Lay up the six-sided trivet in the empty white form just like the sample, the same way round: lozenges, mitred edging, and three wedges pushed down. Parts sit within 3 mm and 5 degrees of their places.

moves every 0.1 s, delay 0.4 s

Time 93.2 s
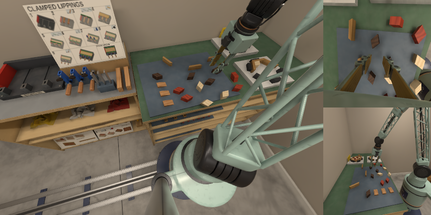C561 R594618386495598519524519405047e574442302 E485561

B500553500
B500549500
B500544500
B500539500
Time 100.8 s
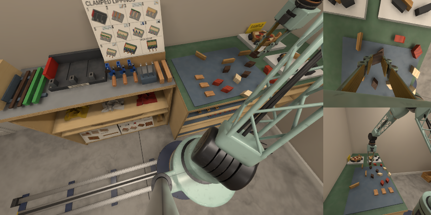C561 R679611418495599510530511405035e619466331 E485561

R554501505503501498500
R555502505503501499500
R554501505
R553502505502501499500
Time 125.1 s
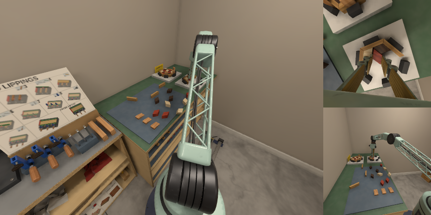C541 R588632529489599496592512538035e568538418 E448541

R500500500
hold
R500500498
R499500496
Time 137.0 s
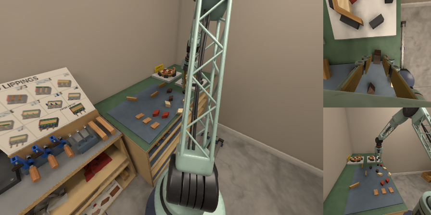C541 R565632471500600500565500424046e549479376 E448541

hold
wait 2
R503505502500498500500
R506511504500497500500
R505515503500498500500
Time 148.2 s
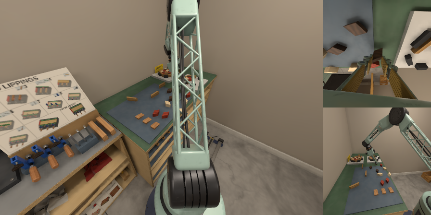C541 R556631472532592478566494574035e531490390 E448541

R498499490505493518500
R499500491505493518500
R499500490505492518500
R499501491506492518500
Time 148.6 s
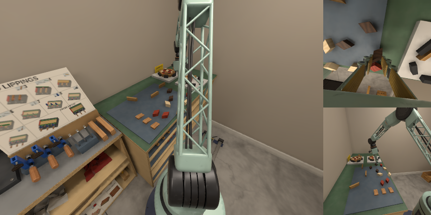C541 R555631468507599486555508583035e541482382 E448541

R498500490507492518500
R498500490507492518500
R499502490507493517500
R499502491508493517500
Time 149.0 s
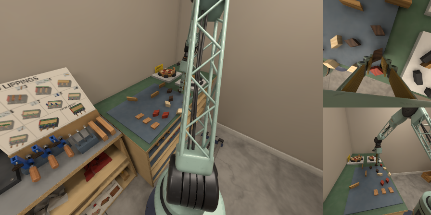C541 R554632464486599492543513589035e551478375 E448541

R498503491509493517500
R499505491509493516500
R499507493508493515500
R499506495507494514500
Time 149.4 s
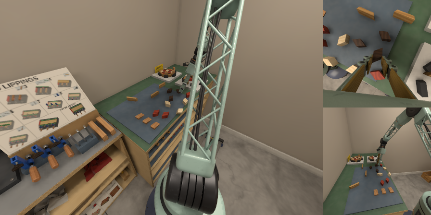C541 R554632460463593500529511595035e561478372 E448541

R500505498506496511500
R500504499504498507500
R500502500502499503500
hold
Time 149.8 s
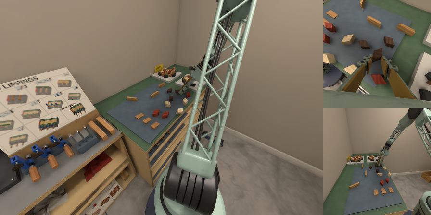C541 R553634456441581507516503599035e572482373 E448541

hold
hold
hold
hold
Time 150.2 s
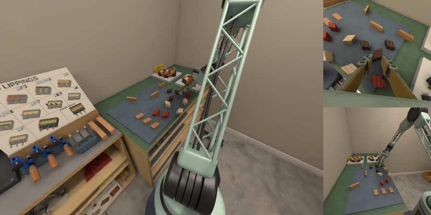C541 R553635456436576509513500599035e575484375 E448541

R500506500
R500511500499500500500
R499513500
R500510499
R500507500
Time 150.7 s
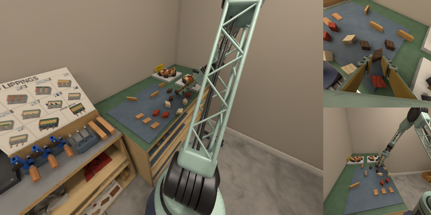C541 R553636456437577509513500599035e575484375 E448541

R500505500500500500514
hold
hold
hold
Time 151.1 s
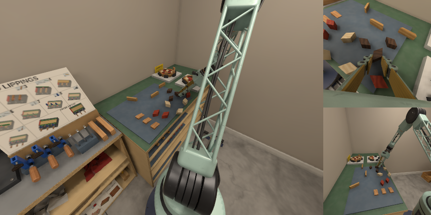C541 R553641456436577508513501599035e576487378 E448541

hold
hold
R500494500
R500487500
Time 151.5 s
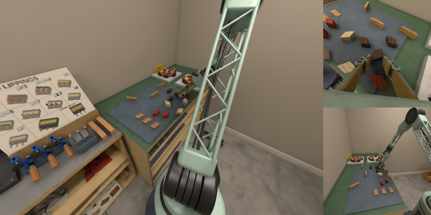C541 R553641456436576508513501599049e576487378 E448541

R500479500
R500476500500500498500
R500483499499500493500
R500492500498500487500
R500496500497500483500
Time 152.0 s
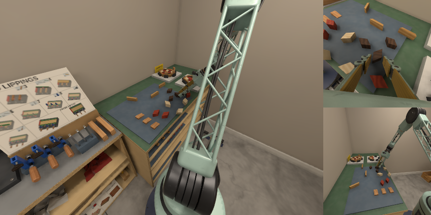C541 R553637456436577508513501599049e575485375 E448541

R500495500497500482500
R499494500497499481500
R498494501497499480500
R494492501498500480500
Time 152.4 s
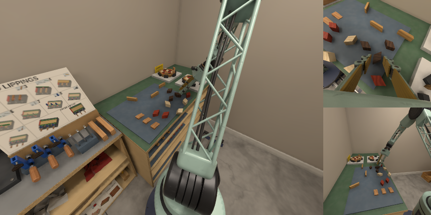C541 R553631456450586506514501599049e566477369 E448541

R491492502498500480500
R486495502497500481500
R483499504498500484500
R488501503499500488500
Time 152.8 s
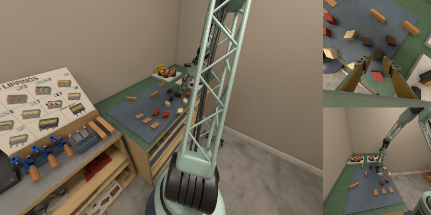C541 R552628456471596503513501599049e553471365 E448541

R494501501499500492500
hold
hold
hold
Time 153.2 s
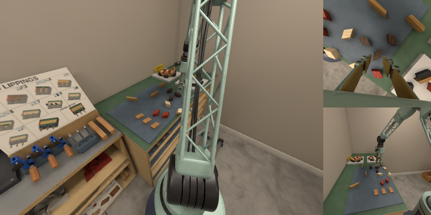C541 R546627457495600501514500599049e540469364 E448541

hold
hold
hold
hold
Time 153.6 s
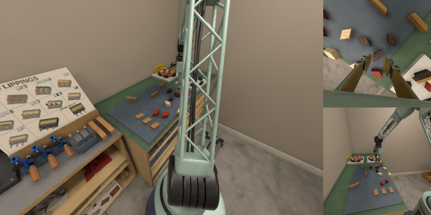C541 R546627457500600500514500599049e539469364 E448541

hold
R500501499
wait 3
R499504500500498499500
R499509500
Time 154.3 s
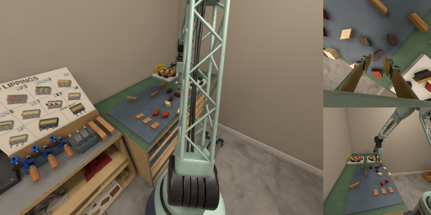C541 R546627457500600500514500599049e539469364 E448541

R499515500499499500500
R500517500
R500516500
R500513499
R500509500501500500500
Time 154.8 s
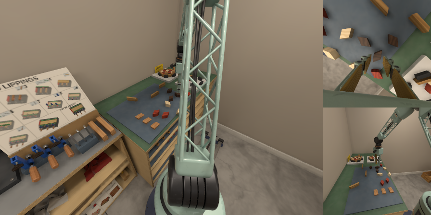C541 R545630457500600500512500599049e538471367 E448541

R500504500
hold
R500500500
hold
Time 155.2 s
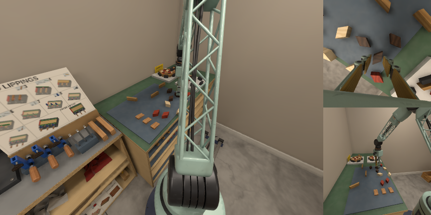C541 R545637456500600499512501599049e539473370 E448541

R500500501500500500481
hold
R500500500
hold
hold
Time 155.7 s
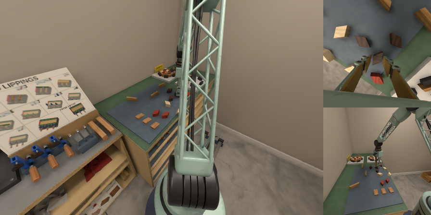C541 R545637456500600500512500599049e539473370 E448541

hold
R500500500500500500494
hold
hold
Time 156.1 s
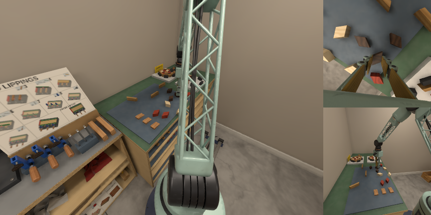C541 R545637457500600500512500599035e539473370 E448541

R500493500
R500486500
R500477500500499500500
R502473503500497500500
R509471513500491501500
R517475524501486502500
R524484534501483503500
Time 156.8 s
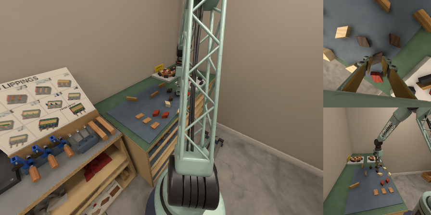C541 R545633457500600500511500599035e538470366 E448541

R527491539503482503500
R529496542504482502500
R530499541505482502500
R529501542505482502500
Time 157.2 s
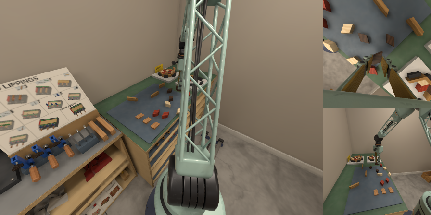C541 R552620466498600501492499600035e542471367 E448541

R530501542506481501500
R529502542506481501500
R529502542506482501500
R530503543506482501500
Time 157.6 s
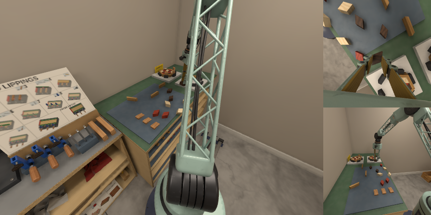C541 R563619482493600503468495595035e551481378 E448541

R529503542507482501500
R527505539507483501500
R524506534506485501500
R517507524505490500500
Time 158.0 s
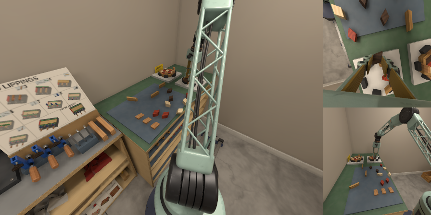C541 R577619503489599506439488579035e560493390 E448541

R510507514504494500500
R504503507
hold
hold
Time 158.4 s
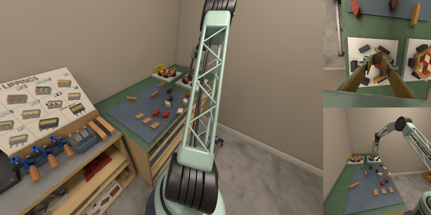C541 R587621517485598509424483563035e568507399 E448541

hold
hold
R500505500
R499510501
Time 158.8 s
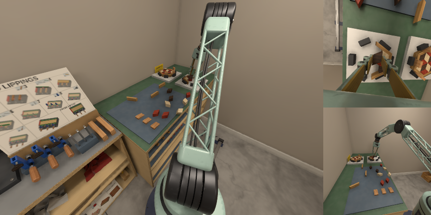C541 R588621519485598511423481560035e568507400 E448541

R499515501501500500500
R500517501
R500516500
R499514501
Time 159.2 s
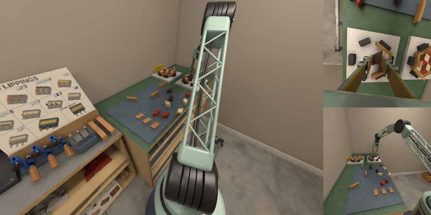C541 R588623519485598511423481560035e568508400 E448541

R498510501
R497506502
R497503503
R497502503
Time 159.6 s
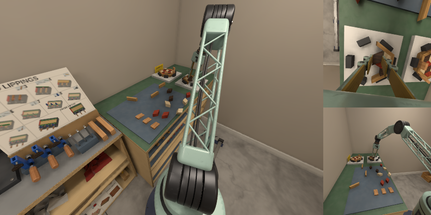C541 R587631519485598512423481560035e569510401 E448541

hold
hold
hold
R500500500500500500512
